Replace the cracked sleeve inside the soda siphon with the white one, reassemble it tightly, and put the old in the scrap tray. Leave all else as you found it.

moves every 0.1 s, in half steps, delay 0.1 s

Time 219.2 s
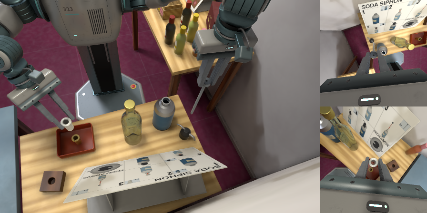C561 R441666324537588472441499419033e341649334 L546623337500600500402500480025e571583414

R616492581500476500500
R617496582501476499500
R619498581501478499500
R619500581500478497500
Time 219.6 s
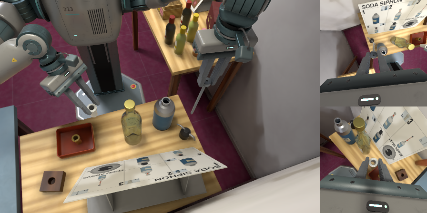C561 R461665337540589477452499412033e359642329 L546622337500600500402500480025e571583414

R619498581500478497500
R619498581500478497500
R617498580500478497500
R620498571500478497500
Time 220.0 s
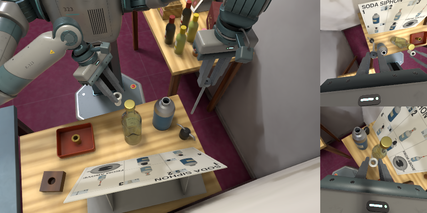C561 R482665350543589483464500407033e381640327 L546623337500600500402500480025e571583414

R621498558498478496500
R626496538498478496500
R628496518498478496500
R629496500500478494500
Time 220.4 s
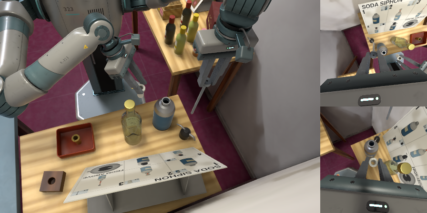C561 R503665359546588489476500403033e401639330 L546623337500600500402500480025e571583414

R621498487500480494500
R597498484497484494500
R569498488497488494500
R535496492
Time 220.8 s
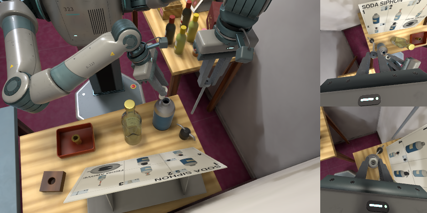C561 R523665358548587494488500401033e416639334 L547623337500600500402500480025e571583414

hold
hold
R497498500
hold
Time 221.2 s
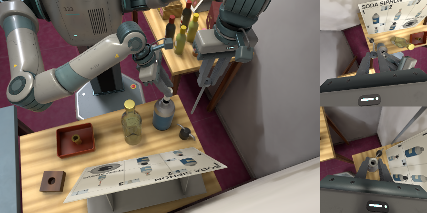C561 R526665357550587494489499401033e419639335 L546623337500600500402500480025e571583414

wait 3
R496498502
hold
R496498502
hold
hold
R496504502
R496512502
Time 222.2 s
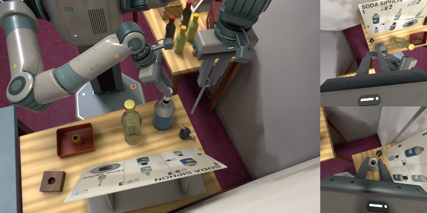C561 R526665357550587494489499401033e418639335 L546623337500600500402500480025e571583414

R496522502
R496532502
R496540502
R497546500
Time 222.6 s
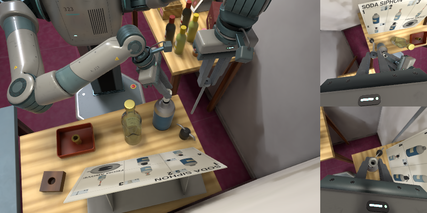C561 R526669357550587494490499401033e418642335 L546623337500600500402500480025e571583414

R499550501
R497552503
R497540503
R497528503
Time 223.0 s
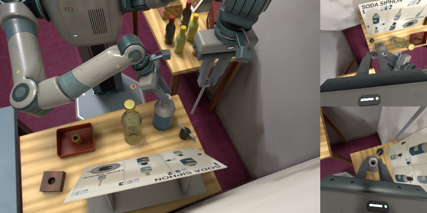C561 R526677357550587494489499401033e417647335 L546623337500600500402500480025e571583414

R497514500
hold
hold
R497498503
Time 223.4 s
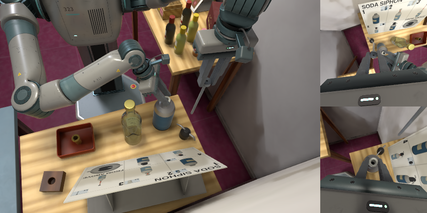C561 R526681357550586494489499401032e416650335 L546623337500600500402500480025e571583414

hold
hold
R499498501500500500524 L489498509
R496494502 L478500518
R489482503 L459504535
